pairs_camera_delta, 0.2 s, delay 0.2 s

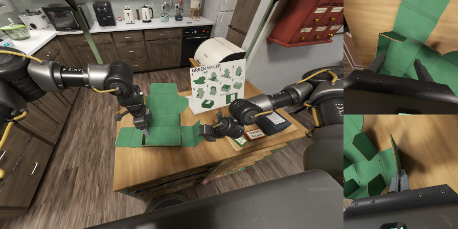R 156 110 634, -35 28 89, 93 23 29, 3. L -123 64 578, 13 63 77, -15 -75 64, 76. Base. Head -11 49. Camera 1450, 0 -65 -76

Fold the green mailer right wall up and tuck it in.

R: position x=-27 y=-12 z=+10 rotation rx=+0.3 ry=-4.2 rz=-4.9 grip=+2 | L: position x=+0 y=+0 z=+0 rotation rx=+0.0 ry=-0.1 rz=+0.0 | base forward=+0 left=+0 turn_left=+0.0 | head pan=+0.1 tilt=+0.0
